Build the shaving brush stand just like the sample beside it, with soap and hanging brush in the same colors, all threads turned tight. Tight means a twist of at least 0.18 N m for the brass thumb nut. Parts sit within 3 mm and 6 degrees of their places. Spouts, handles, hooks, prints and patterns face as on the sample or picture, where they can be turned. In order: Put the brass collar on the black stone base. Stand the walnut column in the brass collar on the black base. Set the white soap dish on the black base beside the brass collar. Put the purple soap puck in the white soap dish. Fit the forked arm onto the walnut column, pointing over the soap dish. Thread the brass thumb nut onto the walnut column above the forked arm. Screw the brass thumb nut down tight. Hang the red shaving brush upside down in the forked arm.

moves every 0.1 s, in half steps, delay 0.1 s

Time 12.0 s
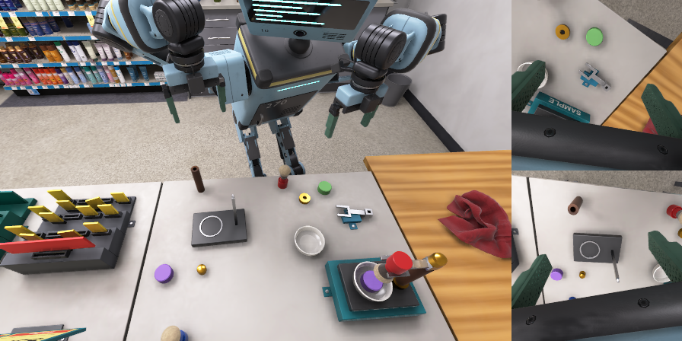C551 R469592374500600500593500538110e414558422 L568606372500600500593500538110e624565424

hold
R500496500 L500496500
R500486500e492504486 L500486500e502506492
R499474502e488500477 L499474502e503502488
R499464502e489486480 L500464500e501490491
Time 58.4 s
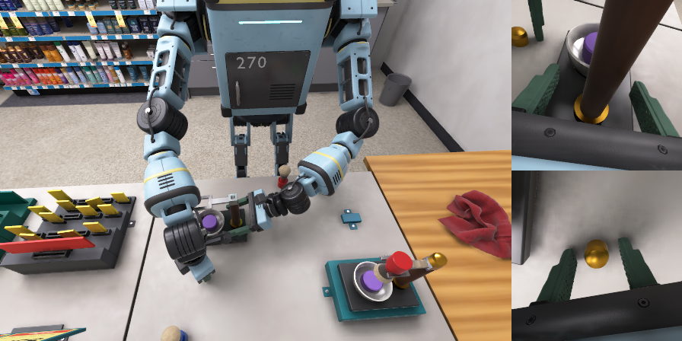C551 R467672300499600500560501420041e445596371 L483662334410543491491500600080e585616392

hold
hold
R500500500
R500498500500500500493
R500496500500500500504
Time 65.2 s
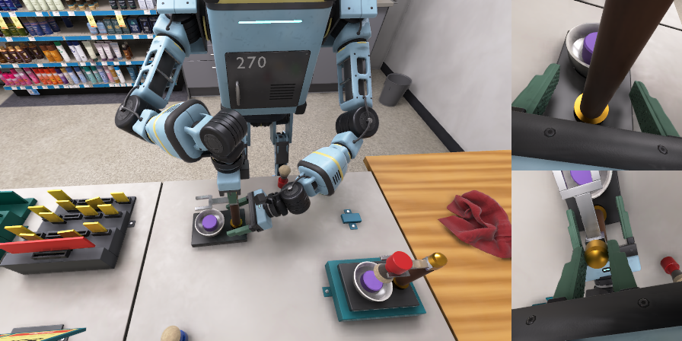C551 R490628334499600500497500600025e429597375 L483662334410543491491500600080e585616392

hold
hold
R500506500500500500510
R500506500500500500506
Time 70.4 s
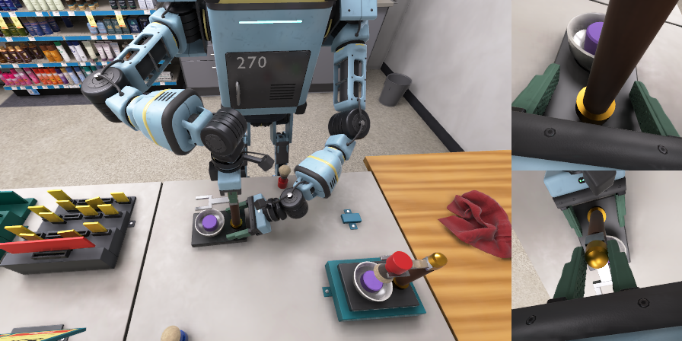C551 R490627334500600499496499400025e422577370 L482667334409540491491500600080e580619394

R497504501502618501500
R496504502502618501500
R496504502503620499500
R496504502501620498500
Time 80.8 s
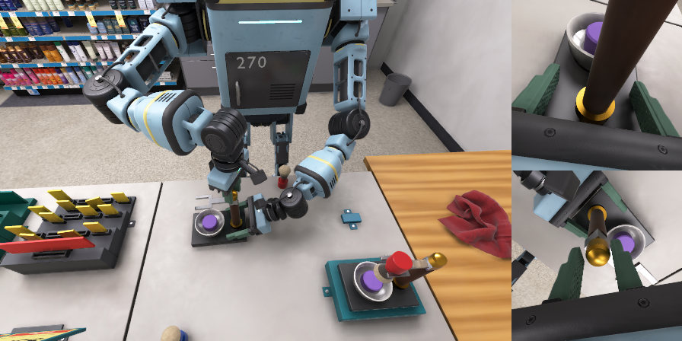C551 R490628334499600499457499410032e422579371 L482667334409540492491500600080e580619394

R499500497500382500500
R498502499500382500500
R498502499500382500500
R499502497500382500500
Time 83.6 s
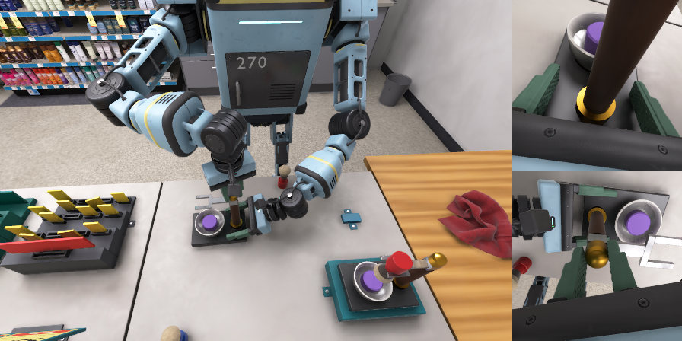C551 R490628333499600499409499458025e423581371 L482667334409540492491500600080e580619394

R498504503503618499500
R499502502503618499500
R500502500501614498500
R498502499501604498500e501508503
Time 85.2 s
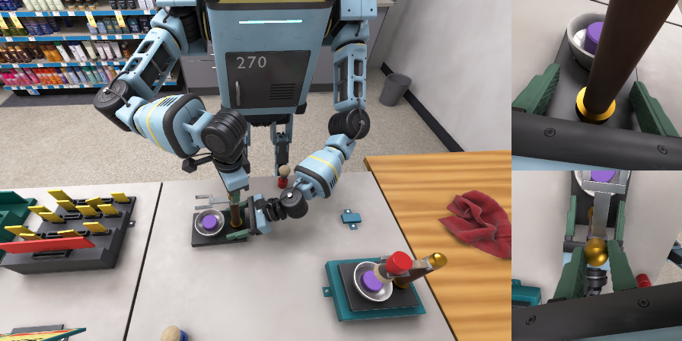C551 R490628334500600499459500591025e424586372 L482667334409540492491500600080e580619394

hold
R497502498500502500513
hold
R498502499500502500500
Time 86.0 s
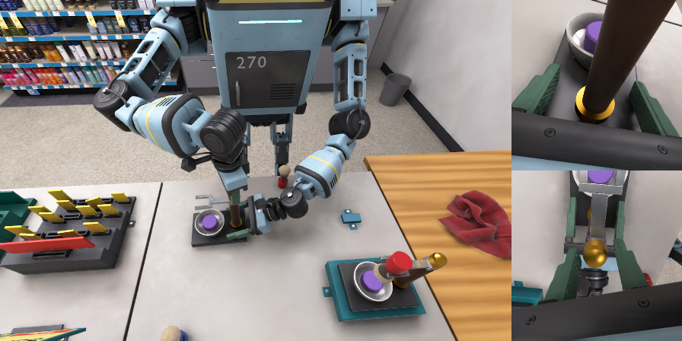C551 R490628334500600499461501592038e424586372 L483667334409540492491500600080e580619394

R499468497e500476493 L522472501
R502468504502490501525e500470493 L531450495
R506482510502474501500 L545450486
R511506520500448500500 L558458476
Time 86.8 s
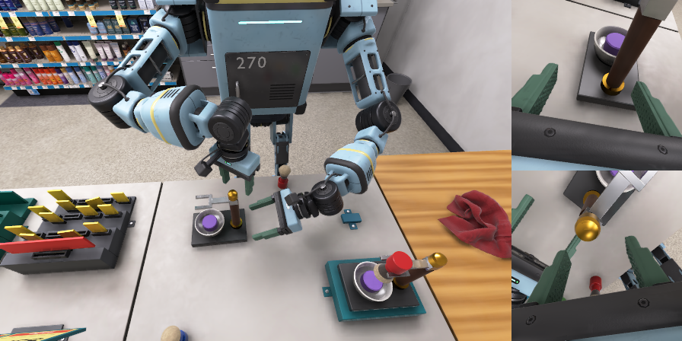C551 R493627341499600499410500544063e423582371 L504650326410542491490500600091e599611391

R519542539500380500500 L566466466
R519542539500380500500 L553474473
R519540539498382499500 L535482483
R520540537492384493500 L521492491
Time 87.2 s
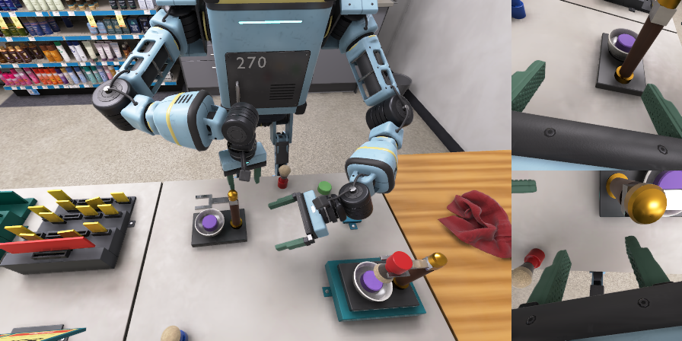C551 R498635349499600499409499458063e424584372 L517643320410542491490500600110e605606390

R525540537487384483500
R528542539481396468500e453522526
R534544545480414451500e433534544
R538544547482442439500e425548563 L500502500
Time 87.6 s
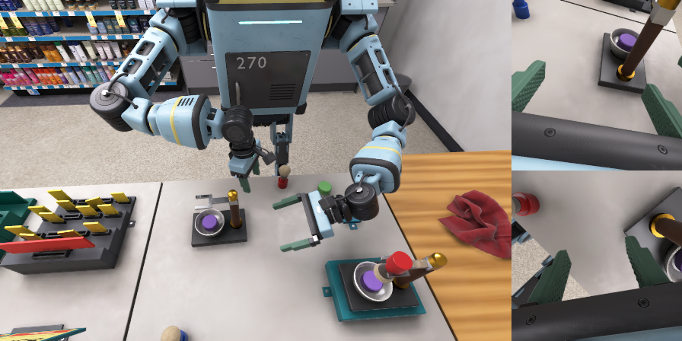C551 R503645357519598494467500406063e419588375 L519643319410542491490500600110e606606390

R539540548485472434500e427558575
R538538547489492431500e435564580
R536538546492500431500e448562583
R535534543492502433500
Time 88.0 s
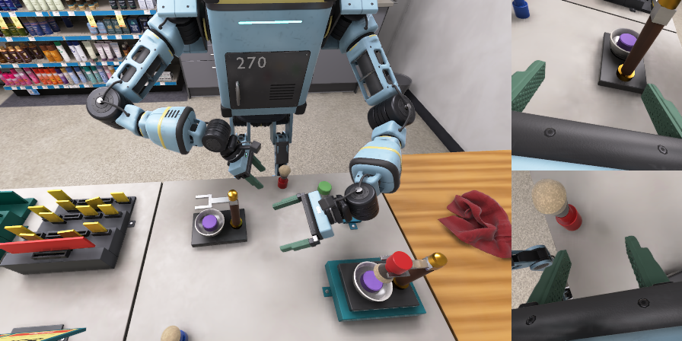C551 R512654367563577492488500401063e404599389 L519643319410542491490500600110e606606390

R532532541493502436500
R523530536495502449500
R514522524495504465500
R509512512498502480500
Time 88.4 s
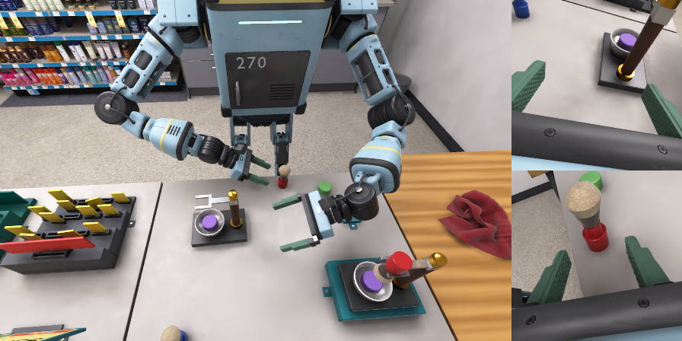C551 R518660376589545489487500401063e399608401 L519643319410542491490500600110e606606390

R504506505501500491500
hold
hold
hold
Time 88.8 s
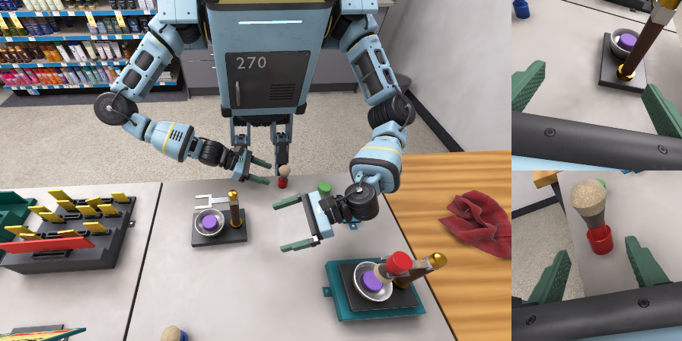C551 R519661377591539488487500401063e400607399 L519643319410542491490500600110e606606390

hold
R503502499
R504504498
R506508497498502499500
R512512495
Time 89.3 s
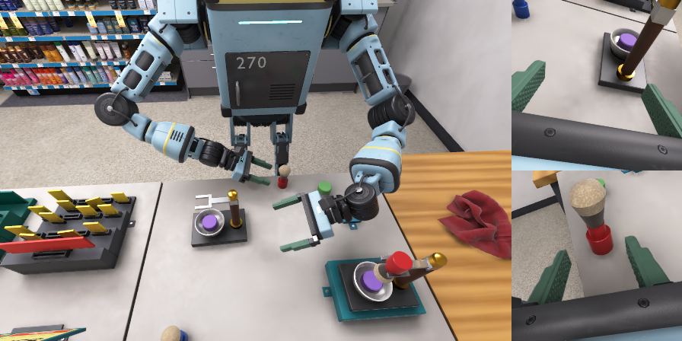C551 R519662376591539488487500401063e401607398 L519643319410542491490500600110e606606390

R525520496
R536524493
R545528494
R542526494
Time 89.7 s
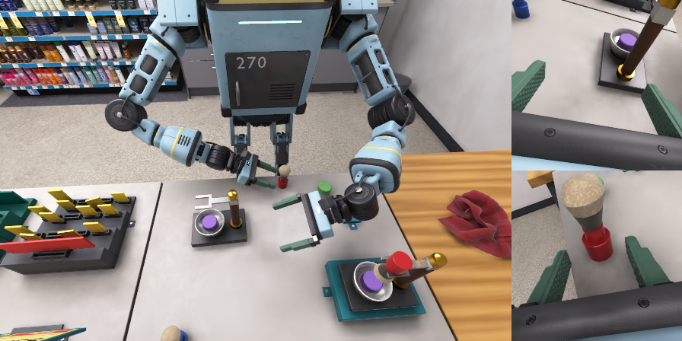C551 R524666376591538487486500401063e406613399 L519643319410542491490500600110e606606390

R534520497
R523514497
R511510497
R503504499500500500468
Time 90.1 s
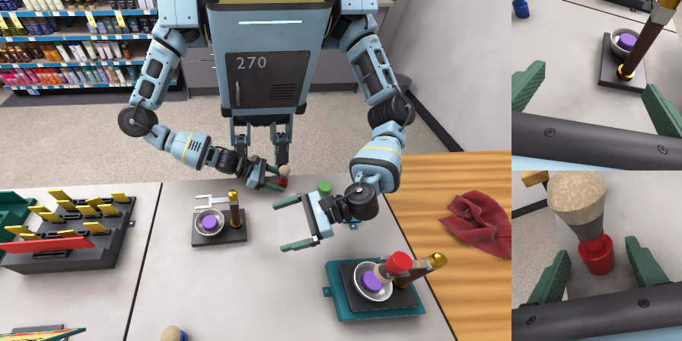C551 R532670375592538487486500401063e413618398 L519643319410542491490500600110e606606390

hold
R500500500
hold
hold
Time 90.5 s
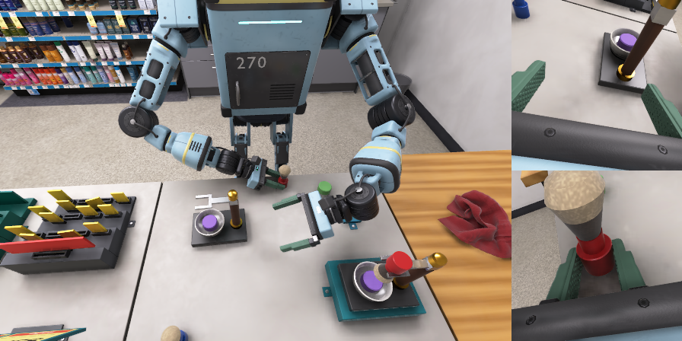C551 R532670374591538487486500401035e413618398 L519643319410542491490500600110e606606390

R500500500500500500493
hold
R500496500
R498488499502502501500
R491470495509508496500
R482450487519516490500
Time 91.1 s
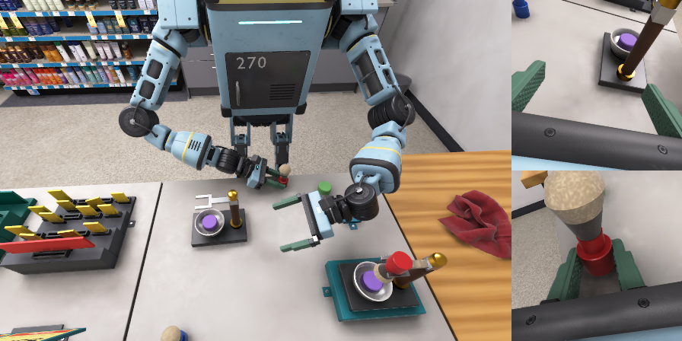C551 R532669374591539487485501401034e413619400 L519643319410542491490500600110e606606390

R467426474539530481500e459504548
R449412464558542471500e452508567
R439404458569546461500e454510580
R434404455570548455500e465516586
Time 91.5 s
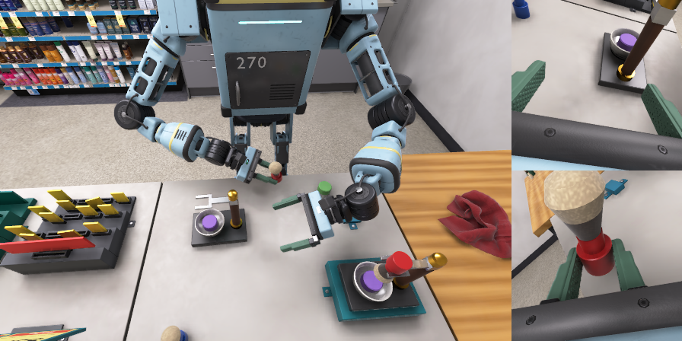C551 R523652368592530475465537414034e405621411 L519643319410542491490500600110e606606390

R431398451571548449500
R431398451571544444500
R429396450569540440500
R428396449566538437500e521530572
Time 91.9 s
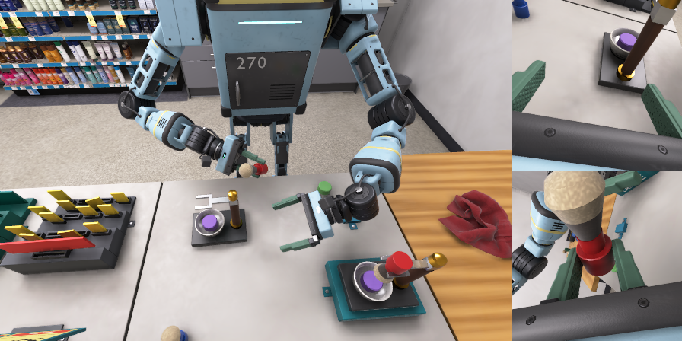C551 R509631358589513456467586461034e399624429 L519643319410542491490500600110e606606390

R428398449564534433500e535536564
R427402451560530428500e551542555
R427420451557526425500e557542545
R424440452554524423500e562538536
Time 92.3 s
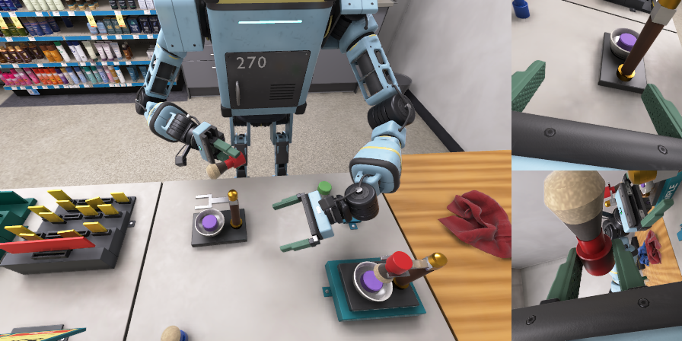C551 R493610348578497438512599510034e405631442 L519643319410542491490500600110e606606390

R424462452548520421500
R423482453544516419500
R425492454538512418500
R425496454533508418500e546518508
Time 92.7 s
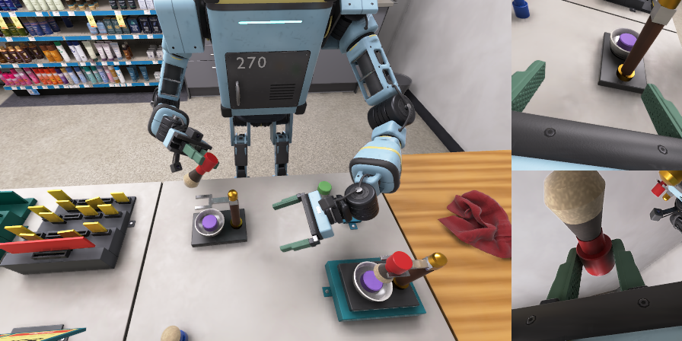C551 R476603338562480424566566536034e416638449 L519643319410542491490500600110e606606390

R426502455530504420500e566524506
R432512461524502426500e581526500
R451534472516500444500
R471556483508500466500
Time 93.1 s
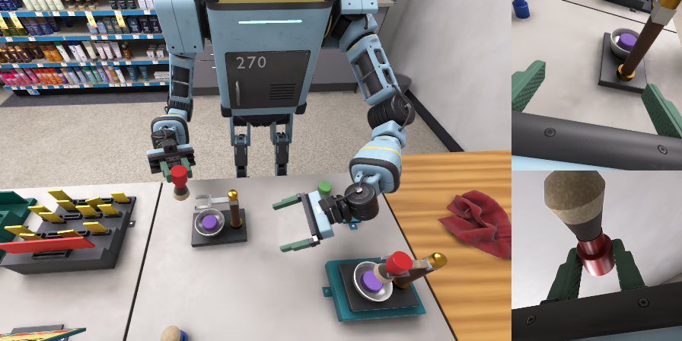C551 R462604330544466417590512543034e430643450 L519643319410542491490500600110e606606390

R486574492503500483500
R497586498
R500578500
R500558500
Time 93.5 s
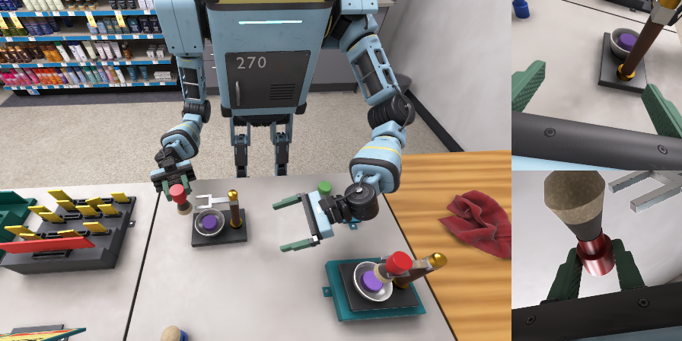C551 R459620328540462417590501543034e446645451 L519643319410542491490500600110e606606390

R500532500
R500514500
hold
hold
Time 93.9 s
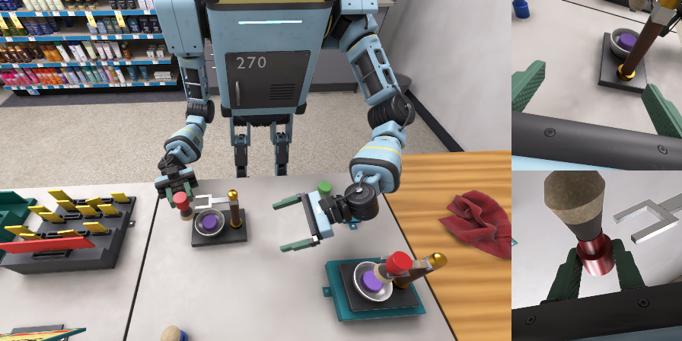C551 R459626328540462417590501543034e450646451 L519643319410542491490500600110e606606390

hold
R499498502
R501496503
R502494504
R507494504
R519498504
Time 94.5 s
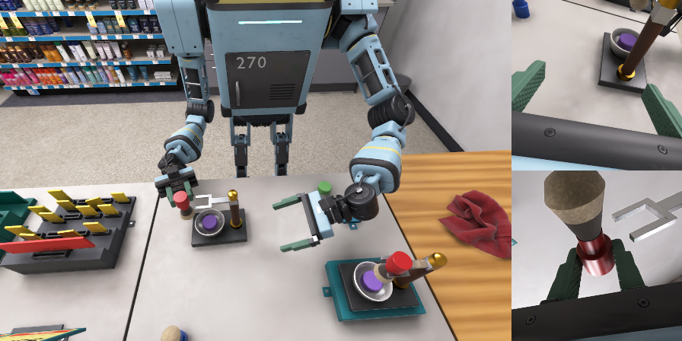C551 R459626329540463416590501543034e450646452 L519643319410542491490500600110e606606390

R528500504
R530500504e525500505
R533500503
R533500503
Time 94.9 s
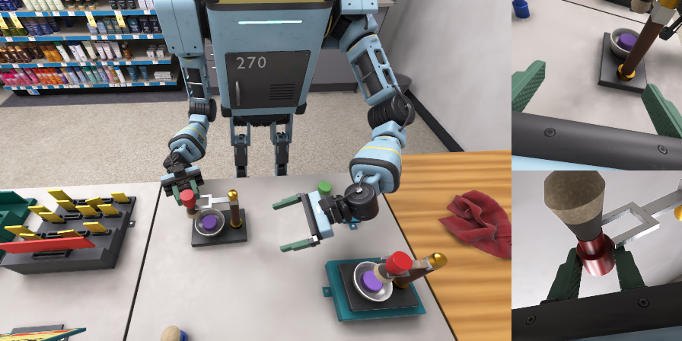C551 R464625330540462416590501543034e453646453 L519643319410542491490500600110e606606390

R530498504
R526500503
R520502502
R509506501
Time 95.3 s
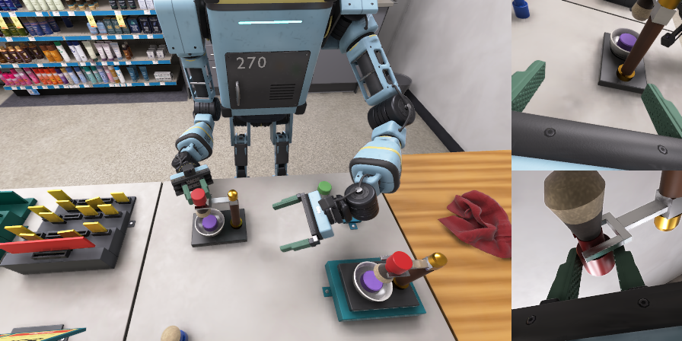C551 R470625330540462417590501543034e457645454 L519643319410542491490500600110e606606390

R503508499e495500501
Re487500502
R500504500500500500512
hold
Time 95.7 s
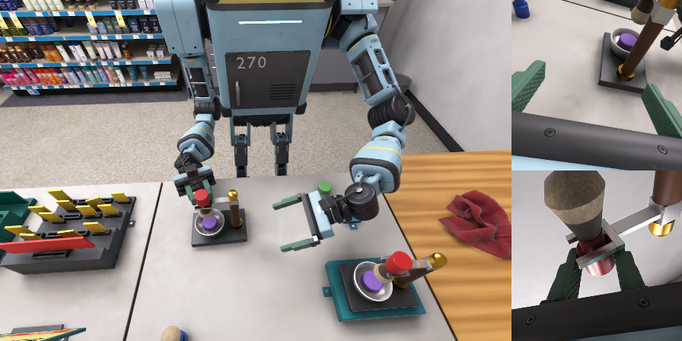C551 R472626330540462417590501543034e457645454 L519643319410542491490500600110e606606390

hold
hold
R502502501
R498500508
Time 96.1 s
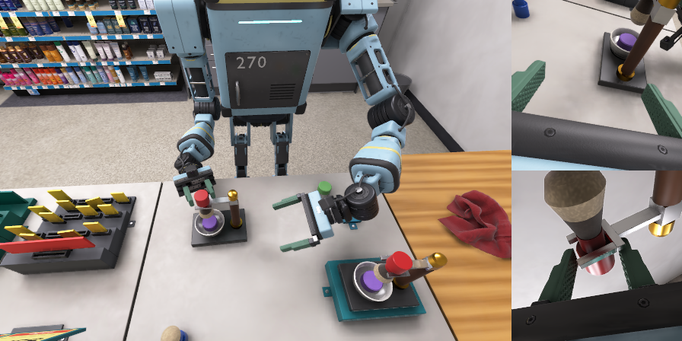C551 R472626330540462417590501543046e456645454 L519643319410542491490500600110e606606390

R491496520
R477488544
R466484571
R458478589
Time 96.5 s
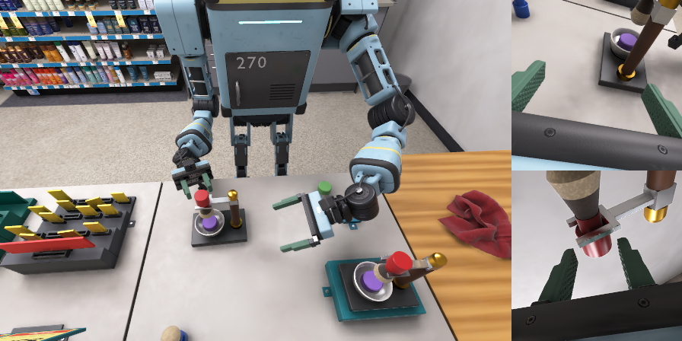C551 R468625337540463416590501543046e455645459 L519643319410542491490500600110e606606390

R455472594500500500540
R460472581500500500540
R470478564498500499540
R485488535498500499540
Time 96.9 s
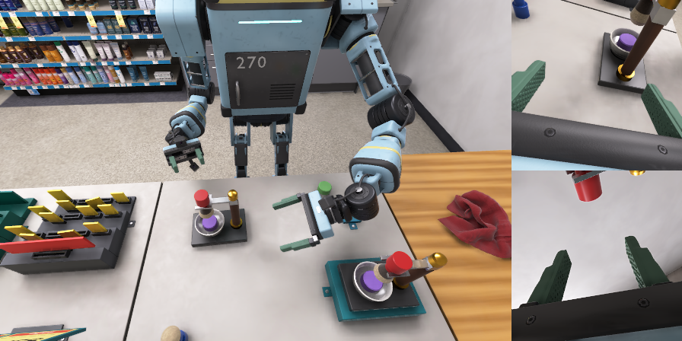C551 R460620356540463416590501543069e449640477 L519643319410542491490500600110e606606390

R494496510500500500533
hold
hold
hold
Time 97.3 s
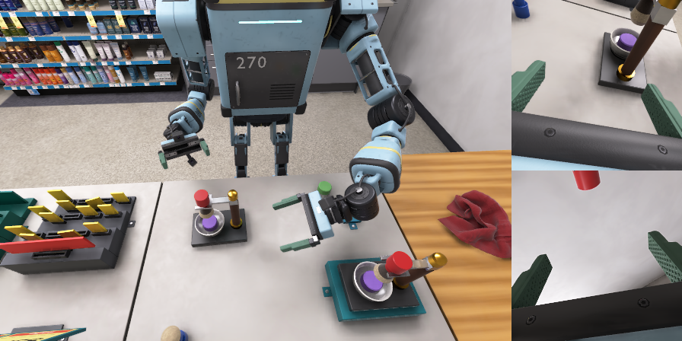C551 R458619359540463416590501543109e448638482 L519643319410542491490500600110e606606390

hold
hold
hold
hold
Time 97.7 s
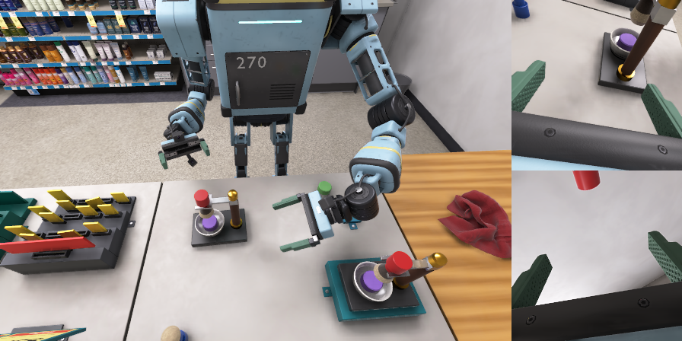C551 R458619359540463416590501543109e448638482 L519643319410542491490500600110e606606390

hold
hold
hold
hold
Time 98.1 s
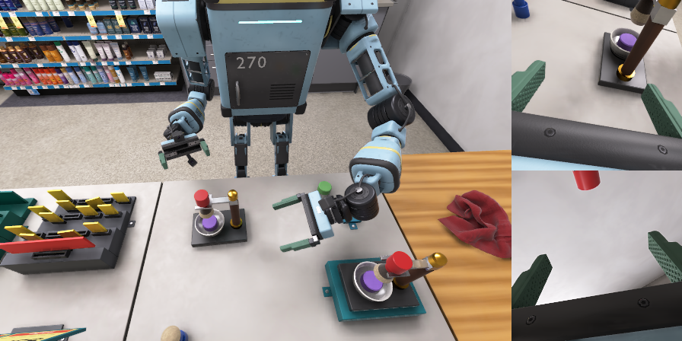C551 R458619359540463416590501543109e448638481 L519643319410542491490500600110e606606390

done
